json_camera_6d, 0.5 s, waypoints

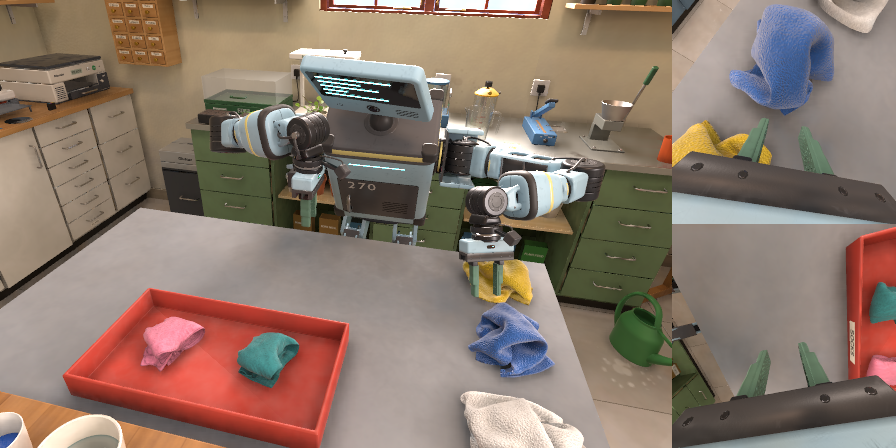R -64 -18 982, -3 87 50, -21 48 -85, 40. L 350 155 963, 3 100 9, -99 4 -9, 43. Base. Camera 1476, 2 -86 -50
{"right": {"position": [-0.064, -0.018, 0.982], "rotation": [0.976, 0.130, -0.172, -0.214, 0.482, -0.849], "gripper": 0.040}, "left": {"position": [0.350, 0.155, 0.963], "rotation": [0.098, 0.091, -0.991, -0.995, 0.041, -0.095], "gripper": 0.043}, "base": [0.000, 0.000, 0.000]}

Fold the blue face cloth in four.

{"right": {"position": [-0.064, -0.018, 0.982], "rotation": [0.977, 0.130, -0.172, -0.214, 0.482, -0.849], "gripper": 0.040}, "left": {"position": [0.349, 0.205, 0.961], "rotation": [0.129, -0.192, -0.973, -0.987, 0.070, -0.144], "gripper": 0.043}, "base": [0.000, 0.000, 0.000]}
